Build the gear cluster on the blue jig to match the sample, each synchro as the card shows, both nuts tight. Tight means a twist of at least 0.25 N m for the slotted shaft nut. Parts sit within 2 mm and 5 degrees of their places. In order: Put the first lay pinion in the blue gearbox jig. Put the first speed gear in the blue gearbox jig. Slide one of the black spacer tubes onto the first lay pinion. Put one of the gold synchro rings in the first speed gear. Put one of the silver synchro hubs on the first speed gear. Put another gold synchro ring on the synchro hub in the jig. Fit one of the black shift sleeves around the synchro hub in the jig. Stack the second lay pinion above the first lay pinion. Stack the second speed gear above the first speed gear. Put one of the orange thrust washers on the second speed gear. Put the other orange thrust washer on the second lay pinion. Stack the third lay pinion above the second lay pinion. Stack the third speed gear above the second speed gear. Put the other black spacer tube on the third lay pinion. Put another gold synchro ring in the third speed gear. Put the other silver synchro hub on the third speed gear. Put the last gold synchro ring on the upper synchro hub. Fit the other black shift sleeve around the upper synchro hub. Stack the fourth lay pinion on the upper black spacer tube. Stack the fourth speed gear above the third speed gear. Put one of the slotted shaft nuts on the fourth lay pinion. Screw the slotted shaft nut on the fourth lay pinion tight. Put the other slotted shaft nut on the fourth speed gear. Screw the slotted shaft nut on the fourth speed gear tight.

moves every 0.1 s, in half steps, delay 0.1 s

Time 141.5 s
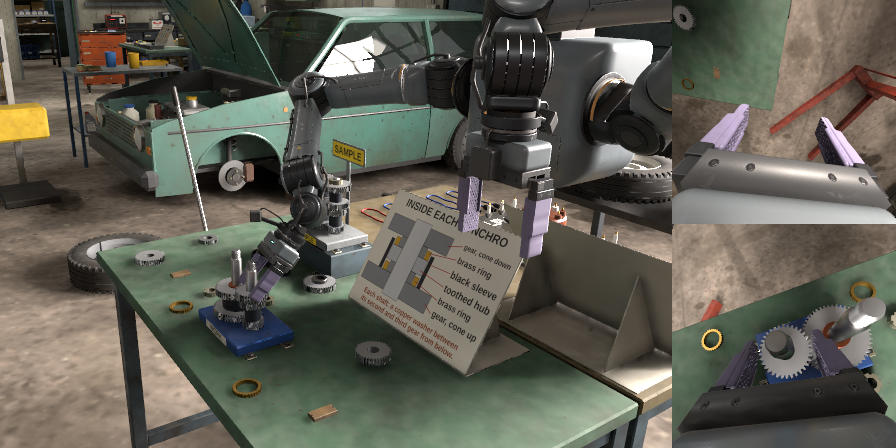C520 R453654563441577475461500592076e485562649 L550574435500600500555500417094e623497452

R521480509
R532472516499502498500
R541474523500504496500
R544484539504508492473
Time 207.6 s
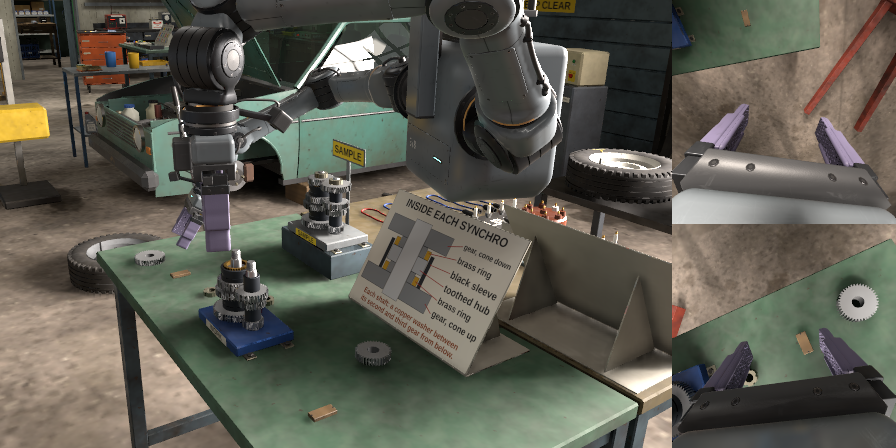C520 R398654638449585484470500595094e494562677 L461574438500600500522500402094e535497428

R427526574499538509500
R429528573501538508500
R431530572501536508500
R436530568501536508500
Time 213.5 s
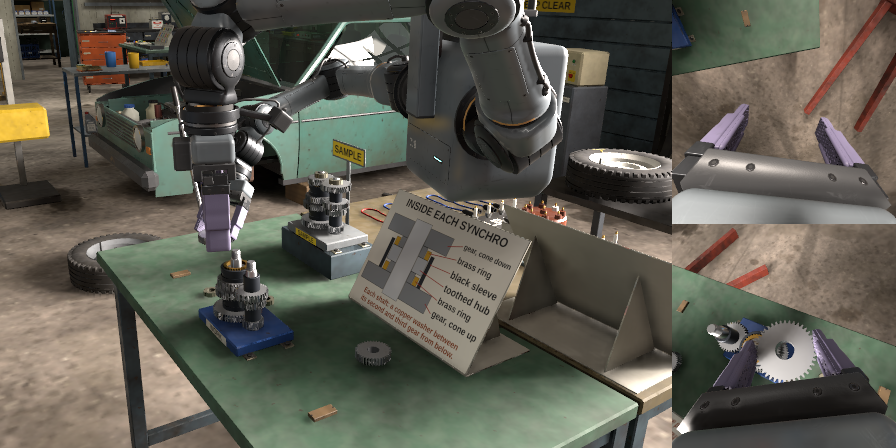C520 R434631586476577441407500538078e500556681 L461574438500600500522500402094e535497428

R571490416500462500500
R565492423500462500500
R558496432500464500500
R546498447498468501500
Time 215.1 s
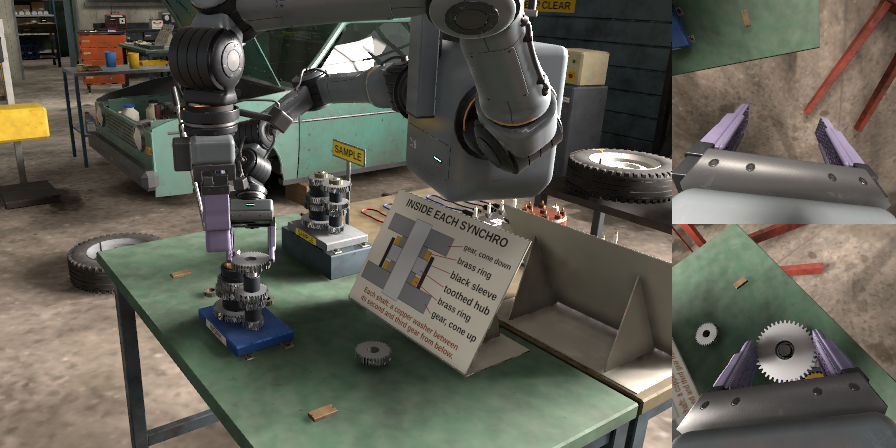C520 R455636562504577436400500494078e486561670 L461574438500600500522500402094e535497428

R501524502e499510496
R498516501e499506498
R498508501e500502500
hold
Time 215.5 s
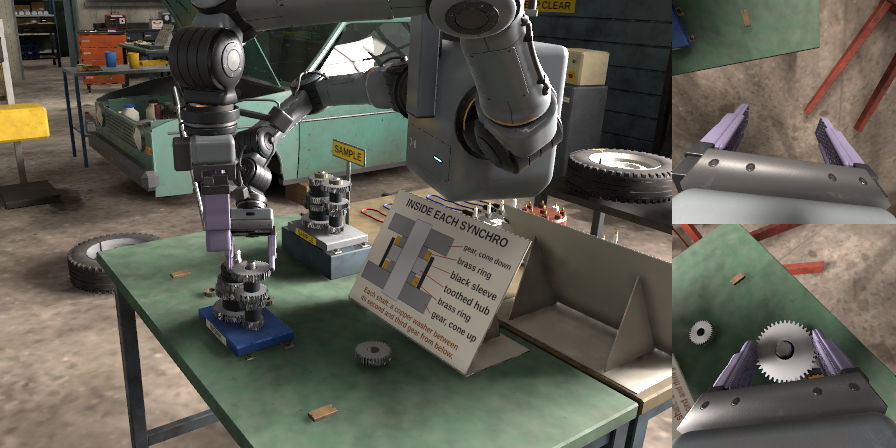C520 R455641562504577436400500494078e485563669 L461574438500600500522500402094e535497428

hold
hold
R498500501500500500510
hold
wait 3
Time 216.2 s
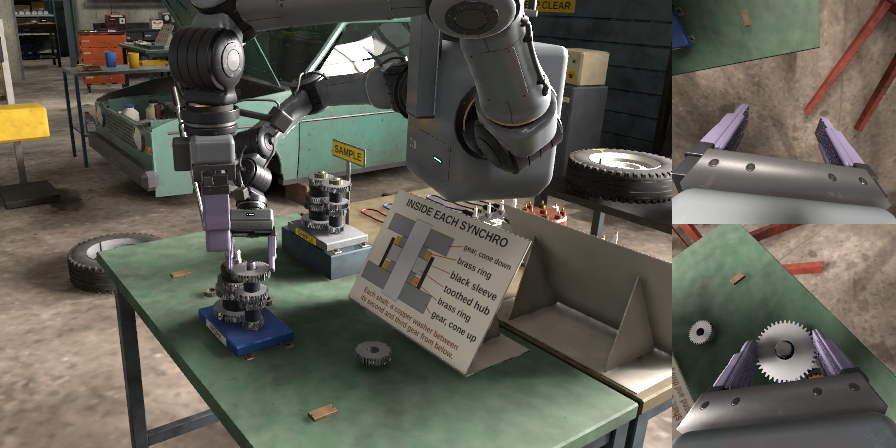C520 R455641562504576436400500494082e485563669 L461574438500600500522500402094e535497428

hold
R502492506
R500474517
R502464523500496500500
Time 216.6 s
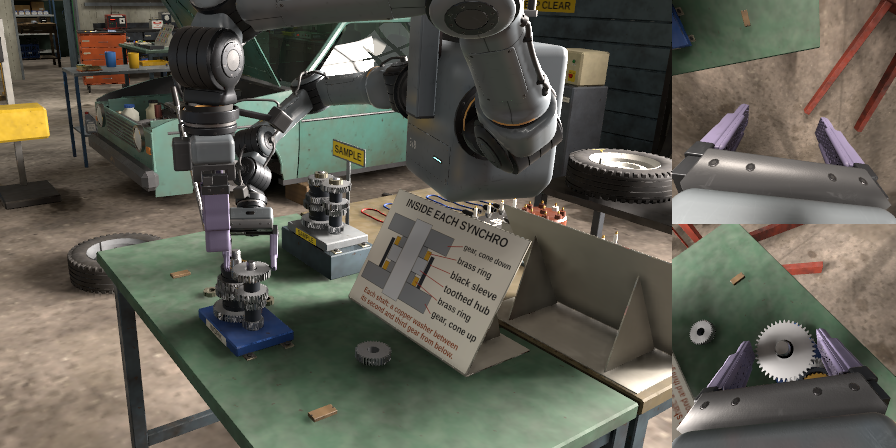C520 R455640562504576436400500494088e485563670 L461574438500600500522500402094e535497428

R505462519502490499500
R514472503503482501500
R527488480504474500500
R541502455504470500500
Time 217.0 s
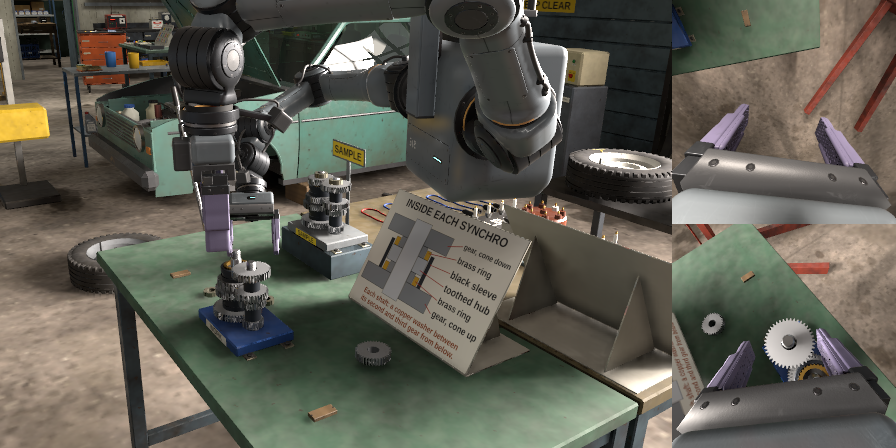C520 R457633565510577437401500484088e487559672 L461574438500600500522500402094e535497428

R550512435504470500500
R558520425505470502500
R561526422505470502500e439516422
R567532426504472500500e445514420
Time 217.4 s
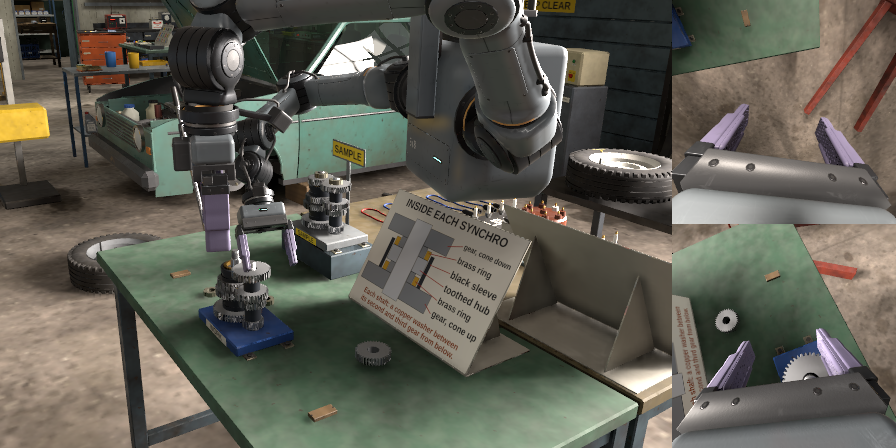C520 R469636551523580444407500462088e476562661 L461574438500600500522500402094e535497428

R571534433505472502500e454520421
R581538447505470502500
R588544461503470503500
R590546479503472503500
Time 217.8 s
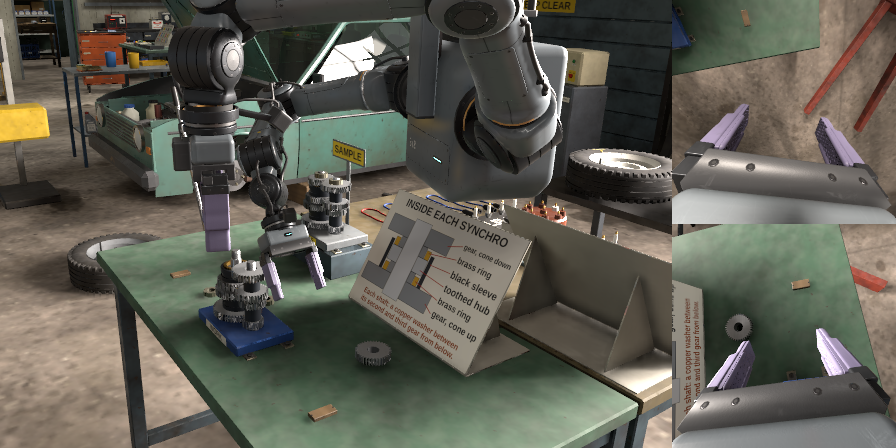C520 R486644537533582454418500442088e466566643 L461574438500600500522500402094e535497428

R596548494503470503500
R595550503503470503500
R593550509503472503500
R585552511503472503500
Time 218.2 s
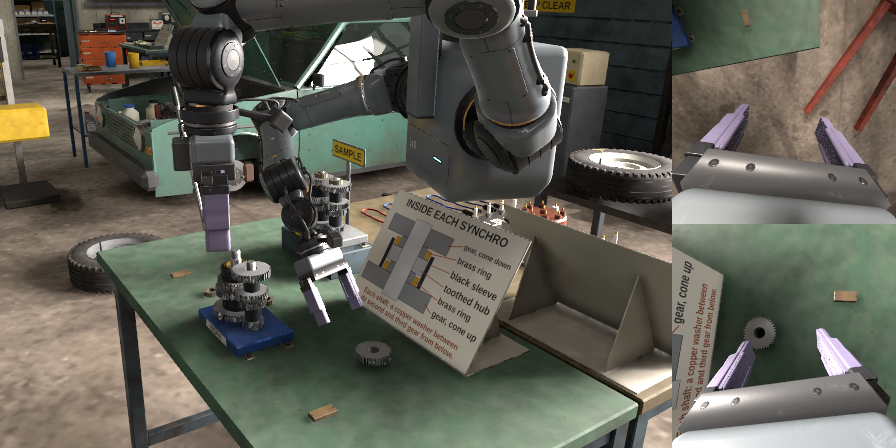C520 R506655536540584464433500426088e464574632 L461574438500600500522500402094e535497428

R577552512504470505500
R559548510504472505500
R539540507501478504500
R518530504501486502500
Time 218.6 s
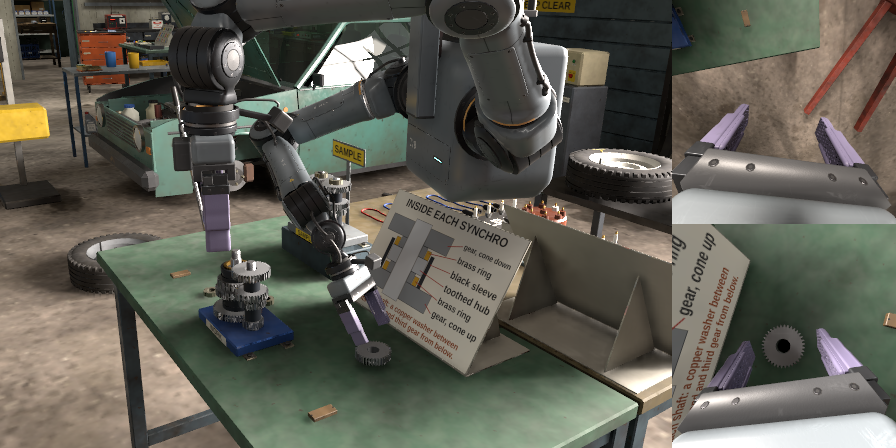C520 R522666538544586475451500413088e464582622 L461574438500600500522500402094e535497428

R505518502
R500508500
hold
hold
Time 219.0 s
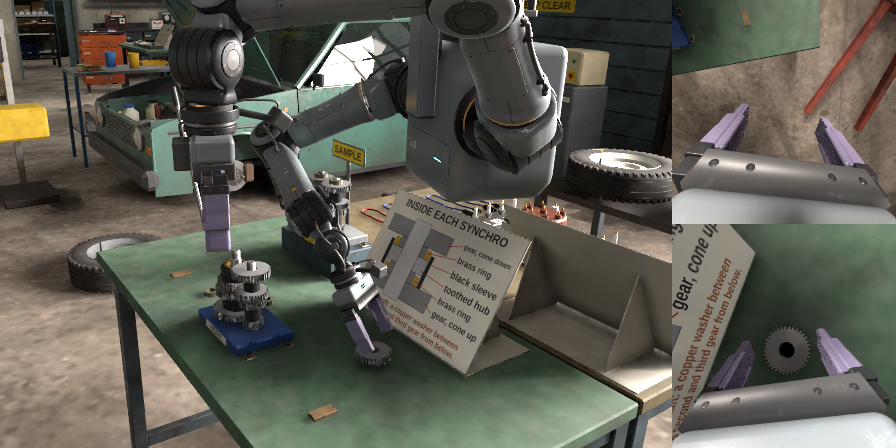C520 R523670539545586477454500411088e465585619 L461574438500600500522500402094e535497428

R500500500
hold
R500510500
R500526500
R500534500
R500534500500498500500
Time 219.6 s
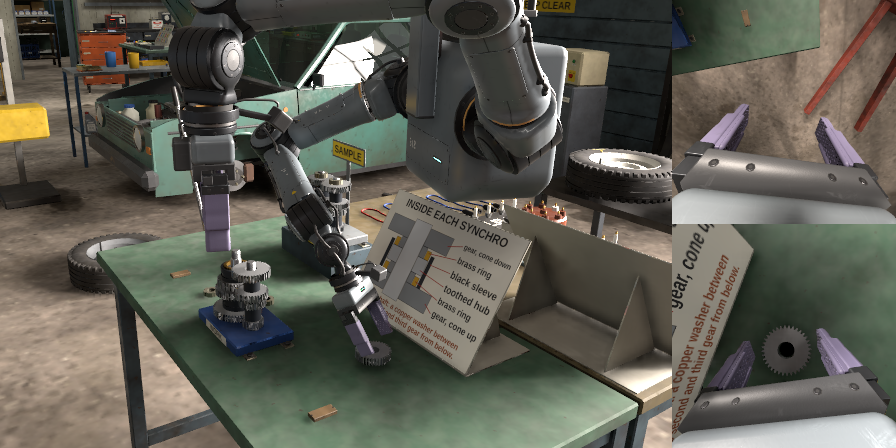C520 R523672539545586477454500411088e465586619 L461574438500600500522500402094e535497428

R500522500
R500510500
hold
hold
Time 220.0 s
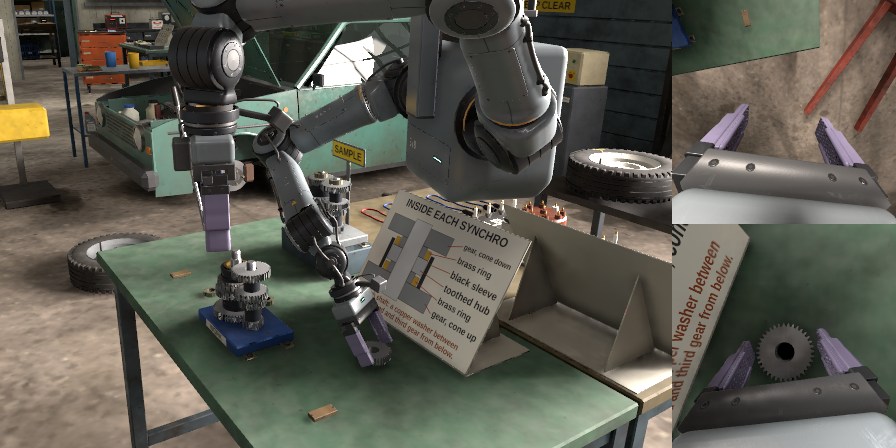C520 R523677539545586477455500411088e466588618 L461574438500600500522500402094e535497428

R500498500500500500460
R500498500500500500460
R500500500500500500460
hold
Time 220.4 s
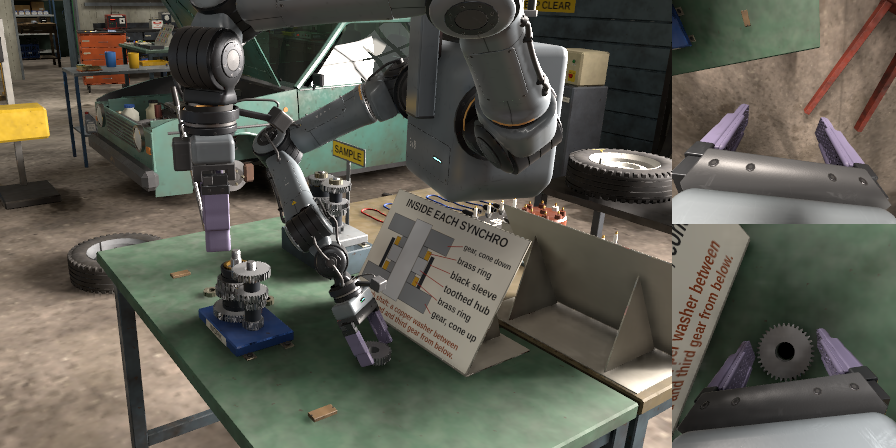C520 R523677539545586477455500411088e466588618 L461574438500600500522500402094e535497428

hold
R500500500500500500460
R500500500500500500490
R500500500500500500490
R500500500500500500490
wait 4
R500480500
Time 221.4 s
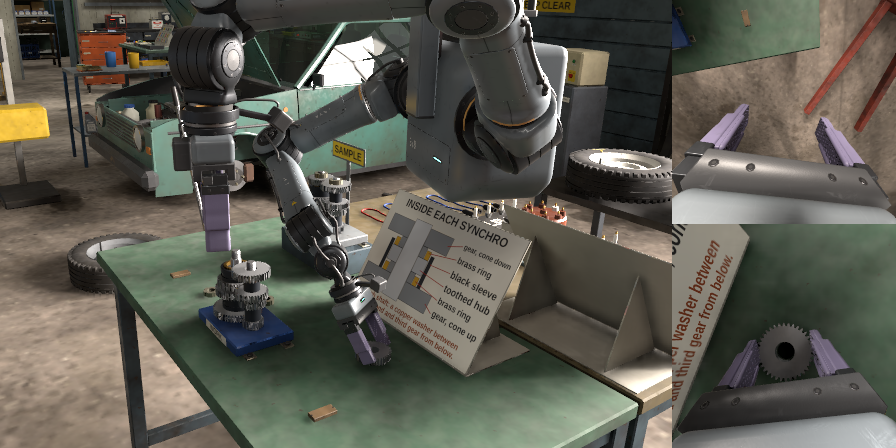C520 R523677539545586477455500411070e466588618 L461574438500600500522500402094e535497428

R500458500
R495446498
R487446499500502500500
R468444495500506500500
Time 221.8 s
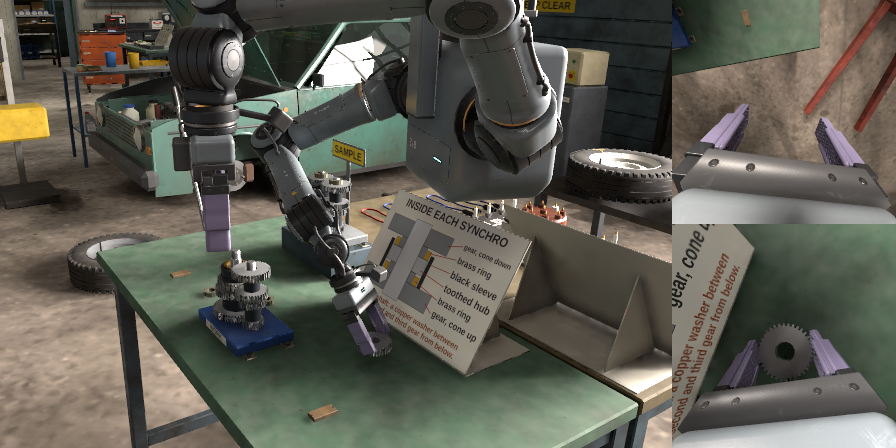C520 R522669539545587477455500411070e464583620 L461574438500600500522500402094e535497428

R448444491500512500500e485454516
R429442488500518500500
R418440485500522500500
R412440488500524500500
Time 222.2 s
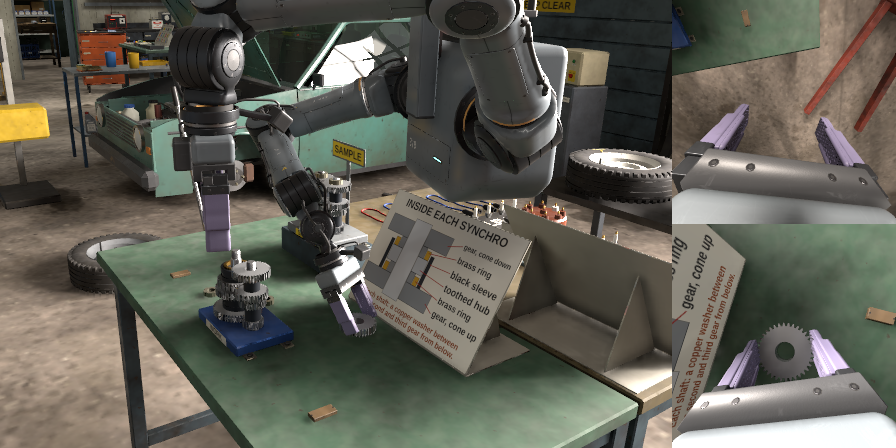C520 R510657537542587473445500416070e461573625 L461574438500600500522500402094e535497428

R410442493500526500500
R411442507500526500500
R415442523500524500500
R423444541498524501500
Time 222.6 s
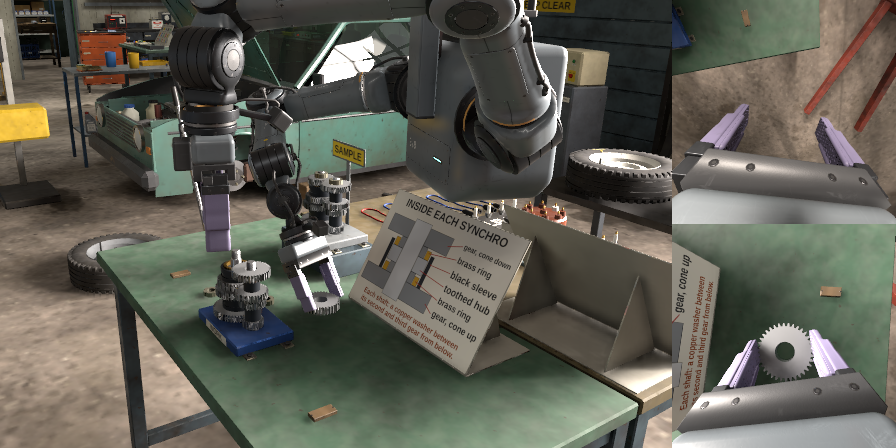C520 R493646536537587466432501427070e461567631 L461574438500600500522500402094e535497428

R431448555498524501500
R441456571500524500500
R446462579500524500500
R443468583500526500500e546470579
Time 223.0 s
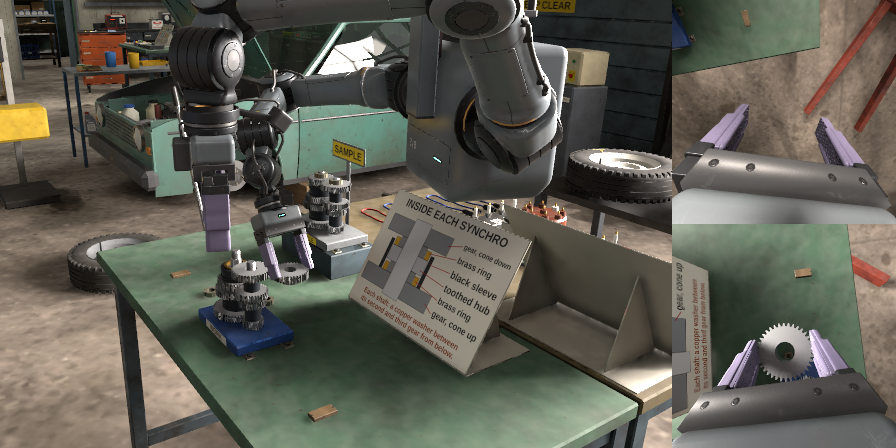C520 R478635548530587460419500441070e467559648 L461574438500600500522500402094e535497428

R438472580500524500500
R427480574500524500500
R422486567500524500500
R421492559500526500500
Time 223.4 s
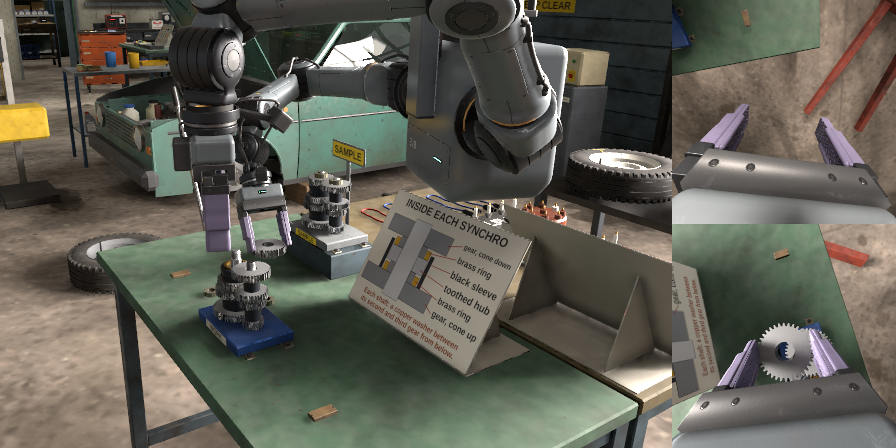C520 R462629567520586454409500459070e480554666 L461574438500600500522500402094e535497428

R426496548500524500500
R440498535500520500500
R456500525500516500500
R477504513
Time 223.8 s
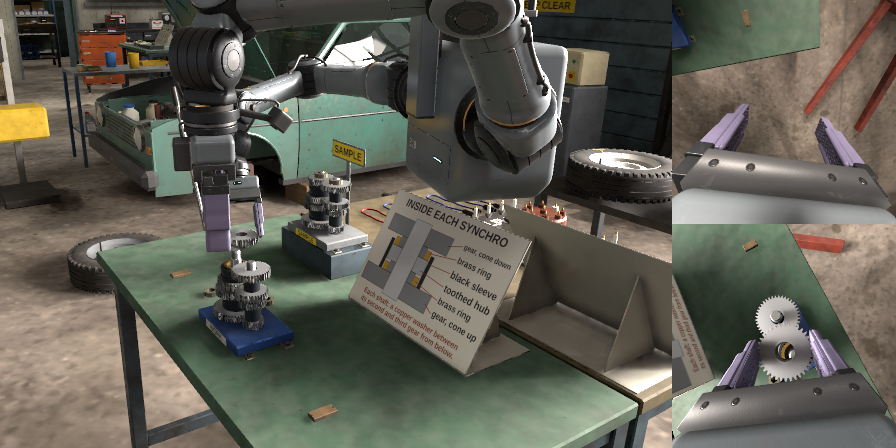C520 R447628576513586451403500475070e483553669 L461574438500600500522500402094e535497428

R492506503
hold
R500498500500502500500
hold
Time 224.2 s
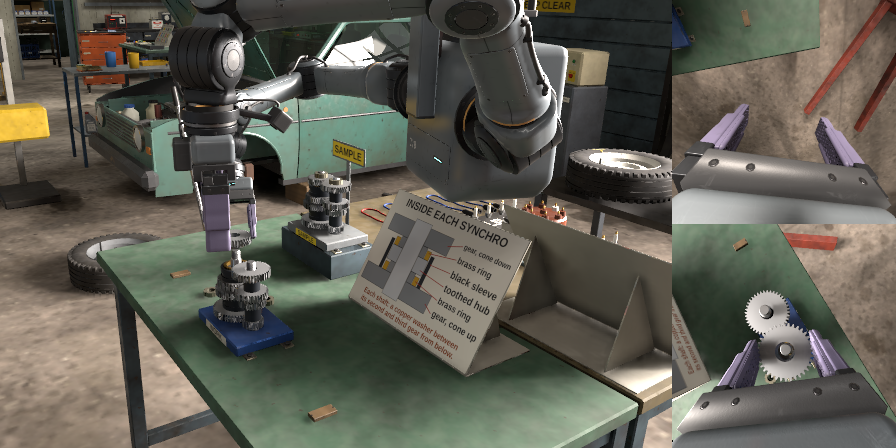C520 R445630577512586451403500477070e483554669 L461574438500600500522500402094e535497428

hold
R502508499501500502500
R501518497
R501522497
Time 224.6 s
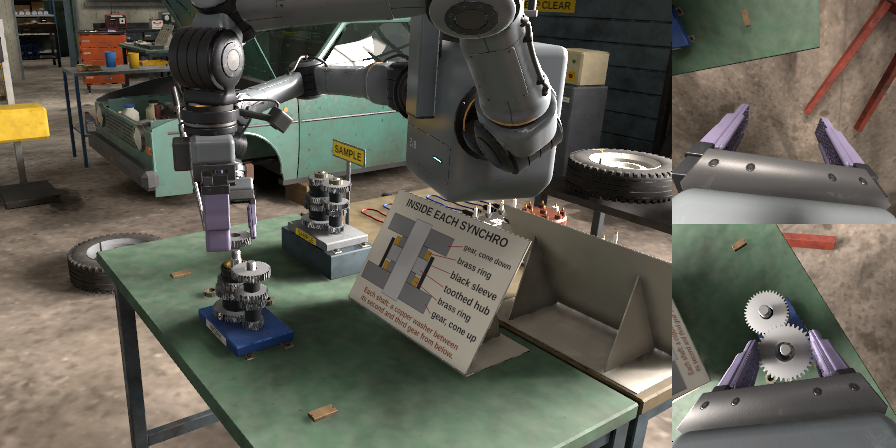C520 R445630577511587451402500478070e483554669 L461574438500600500522500402094e535497428

R498522501
R499528503
R499532503
R500528500
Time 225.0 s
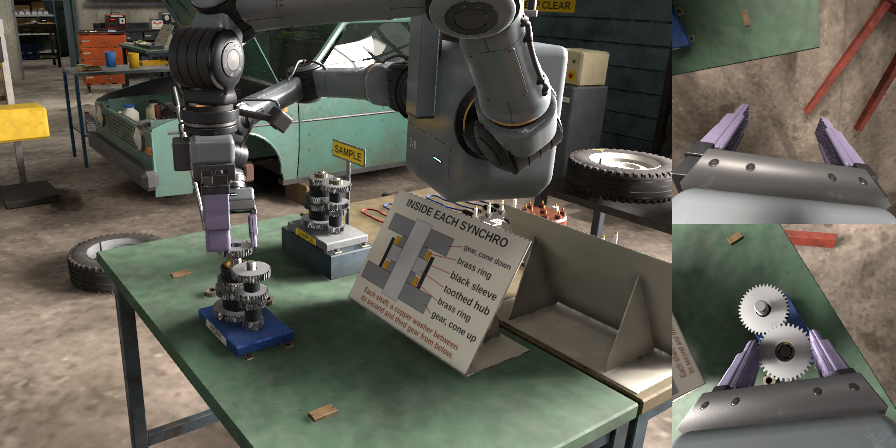C520 R446636577511587451402500478070e482556668 L461574438500600500522500402094e535497428

R500522500
R498510501
hold
hold
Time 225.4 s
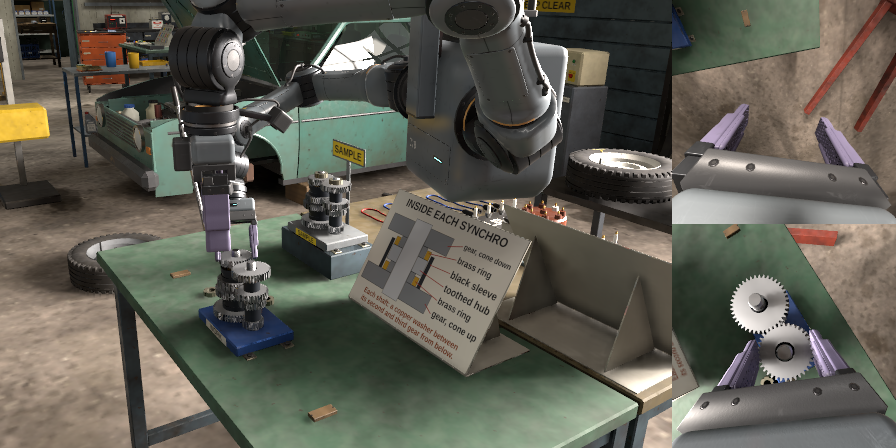C520 R446642577511587451402500478070e482558667 L461574438500600500522500402094e535497428

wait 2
R500500500
R500506500500500500510
R500506500
hold
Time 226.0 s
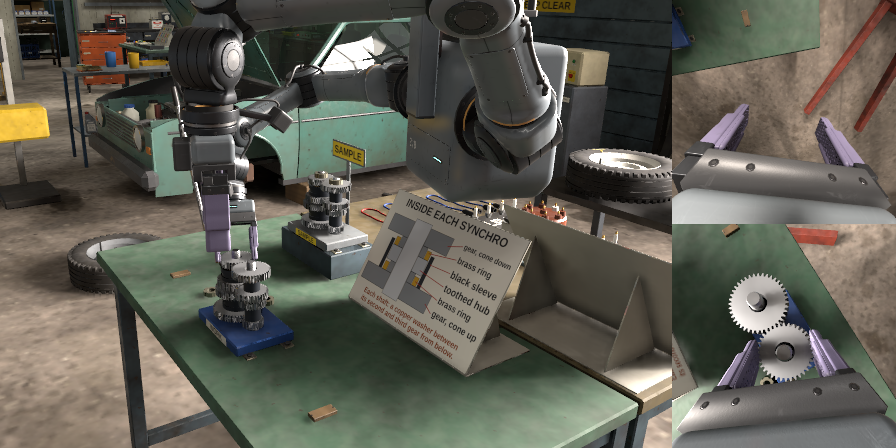C520 R446642577511587451402500478070e481559667 L461574438500600500522500402094e535497428

hold
hold
hold
hold
R500500500
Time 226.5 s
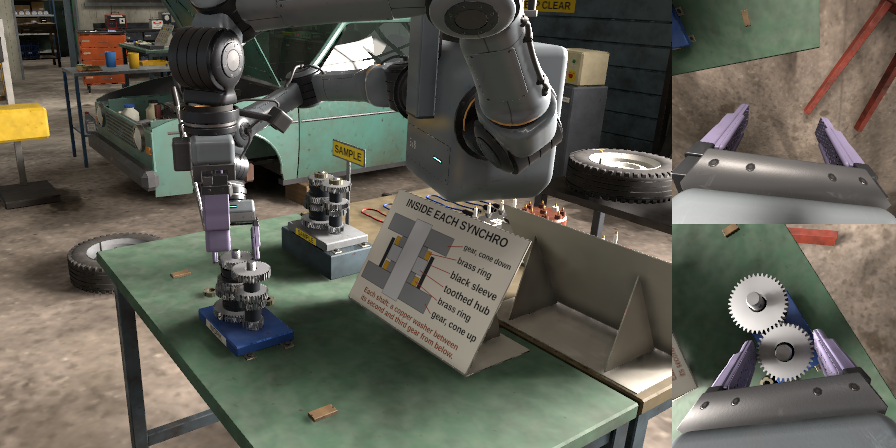C520 R446643577511587451402500478080e481559667 L461574438500600500522500402094e535497428

R499498503
R498488511e499486503
R495478521e509482512
R491474533500508500500
R492478541500518500500
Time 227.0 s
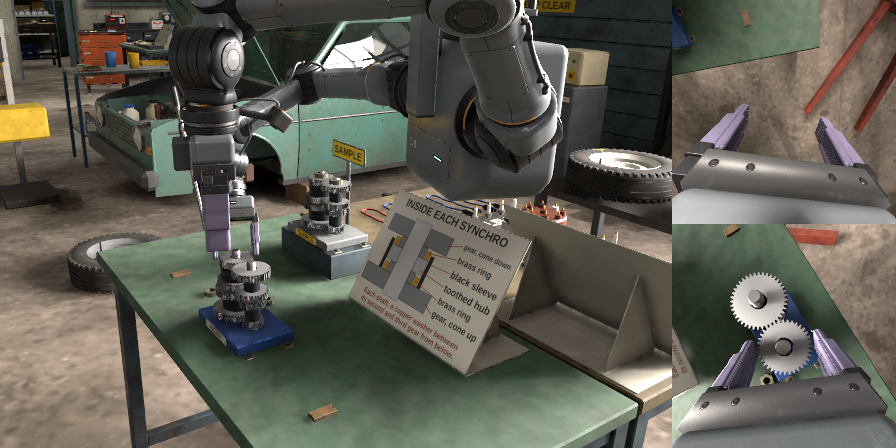C520 R445640580510587451402500479080e484556670 L461574438500600500522500402094e535497428

R496490542500528500500
R506508540500534500500
R520530542497536499500
R528548541497536499474
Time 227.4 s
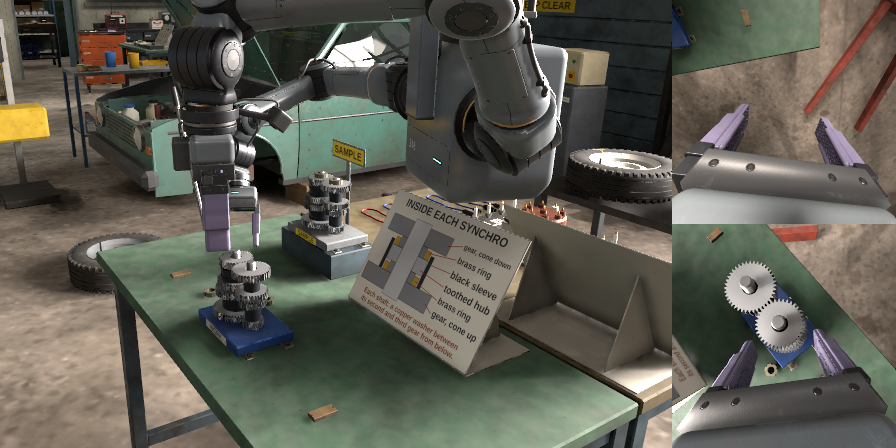C520 R444638588501587450400500497080e491556676 L461574438500600500522500402094e535497428

R533560539498536501500
R536566534499538503500
R538570533498538501500
R534568530498536501500
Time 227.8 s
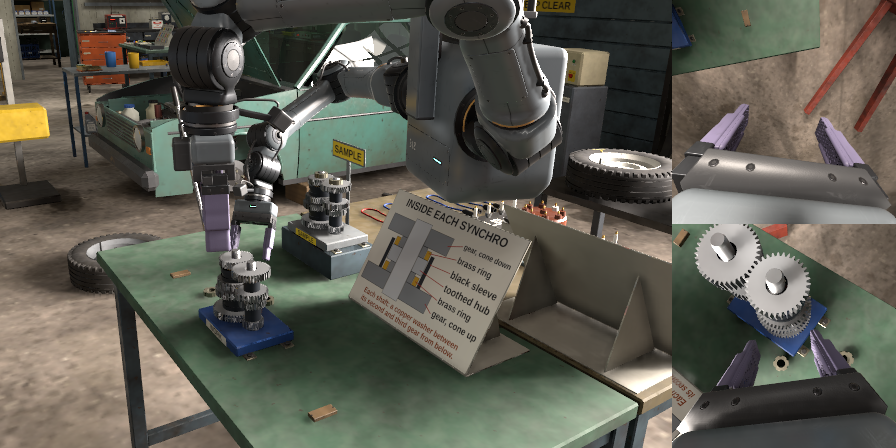C520 R451651597487586451403500525064e503557683 L461574438500600500522500402094e535497428

R527562526498536501500
R521554522498536501500
R512544515501530502500
R507534508501522502500
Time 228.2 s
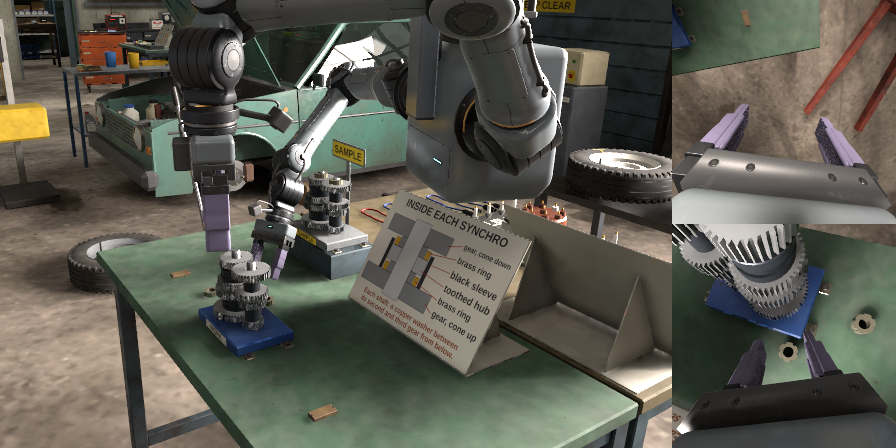C520 R457664603474585455414500551054e509560685 L461574438500600500522500402094e535497428

R501522504498514501500
R501512502
R500504500500500500500
hold
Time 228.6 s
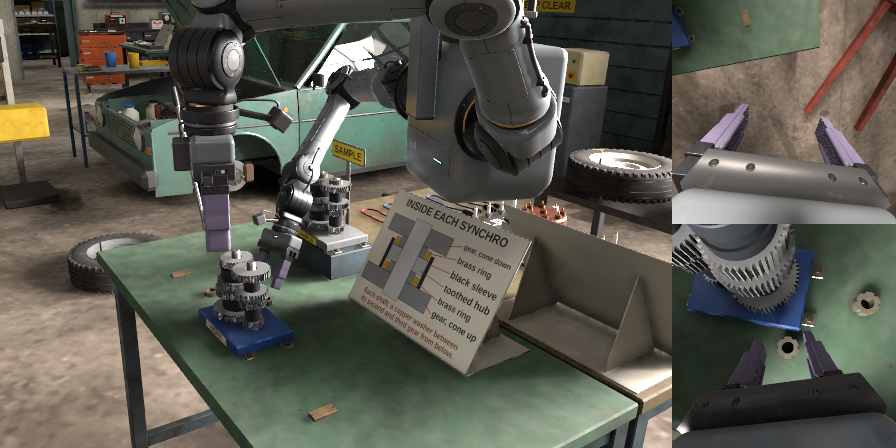C520 R458670604468585458420500560054e508562684 L461574438500600500522500402094e535497428

hold
R498512501
R496526501
R498536501e478512487
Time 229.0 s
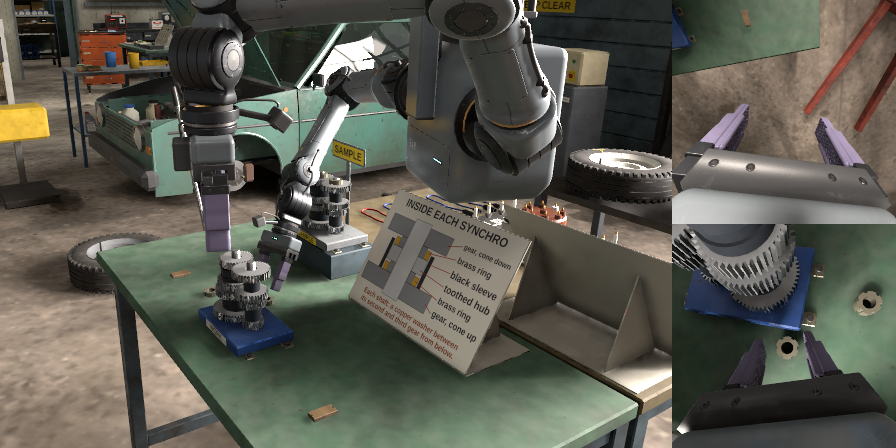C520 R458672604468585458420500560054e507562684 L461574438500600500522500402094e535497428

R500538500e480516486
R498530501e488514492
R503522501e493512494
R501510502e497506497
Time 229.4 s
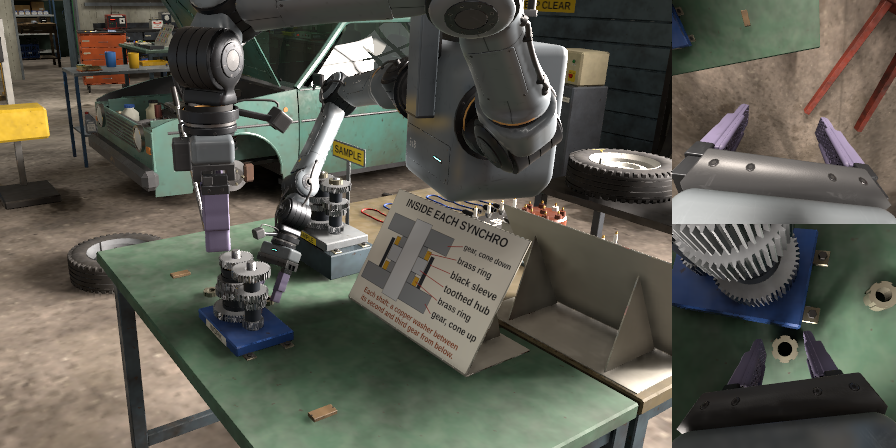C520 R458679604468585458420500560054e504565682 L461574438500600500522500402094e535497428

Re497500499
hold
R500500500500500500460
R502500499500500500460
R502500499500500500460
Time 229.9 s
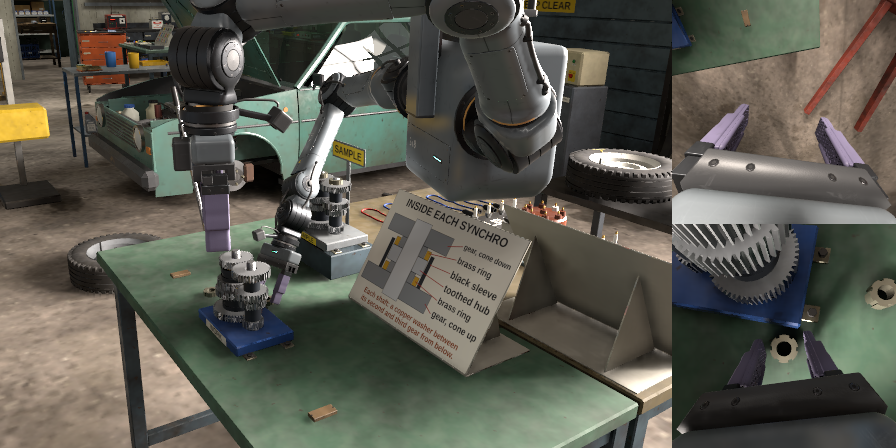C520 R458680604468585458420500560054e503566681 L461574438500600500522500402094e535497428

R500500500
hold
R500500500500500500460
hold
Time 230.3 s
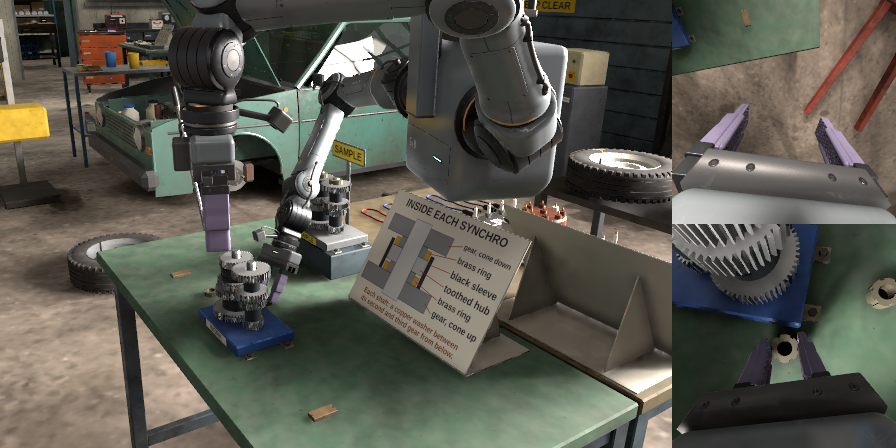C520 R458680604468585458420500560037e503566681 L461574438500600500522500402094e535497428

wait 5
R500482500
R500462500
R500442500500492500500
R501428497500480500500
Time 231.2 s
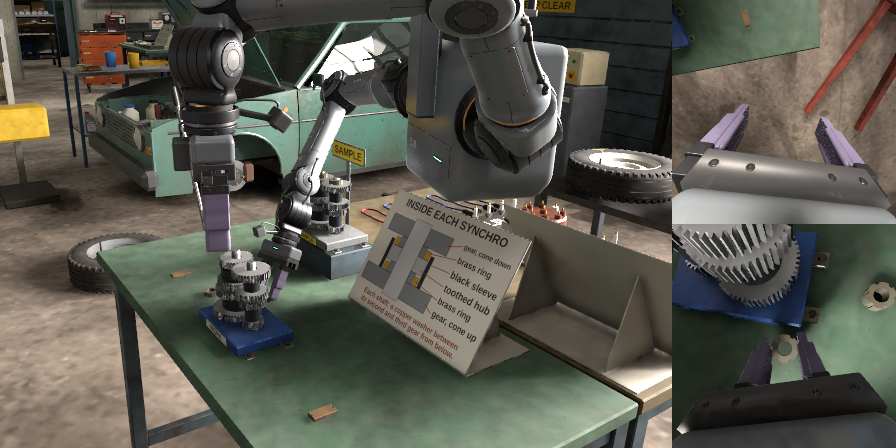C520 R458676604468585458420500560037e505564682 L461574438500600500522500402094e535497428

R502416493500470500500
R501410487500464500500
R499410475500462500500
R500414464499462498500
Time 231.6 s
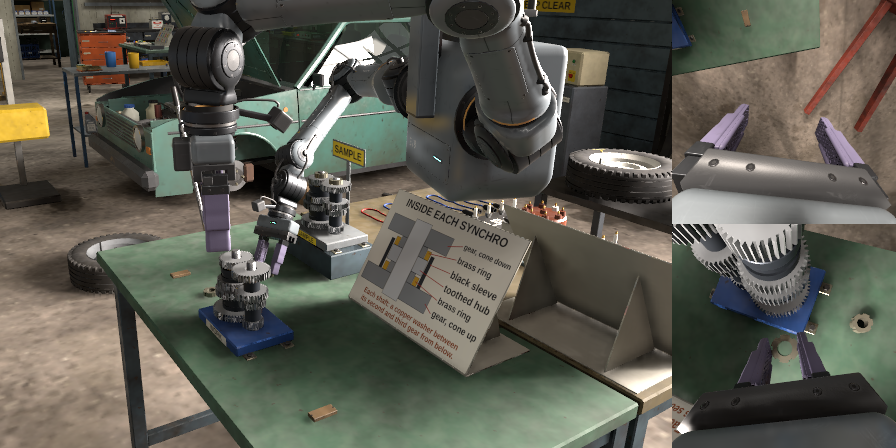C520 R458658603477585453410499543037e511556686 L461574438500600500522500402094e535497428

R498418454499462498500
R497422446500460500500
R495434434500460500500
R493448422500462500500
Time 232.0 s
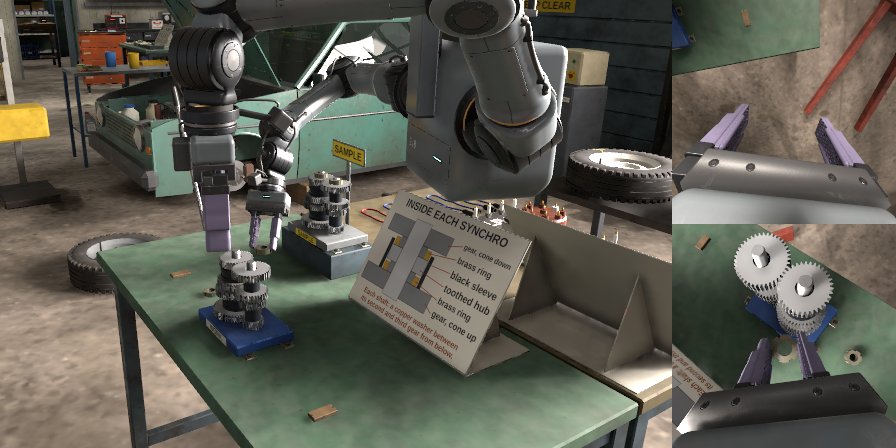C520 R458640593492585448401499515037e507554685 L461574438500600500522500402094e535497428

R492462414500462500500e408502447
R491474412500462500500e410498440
R492486420500462500500
R495494429499462498500
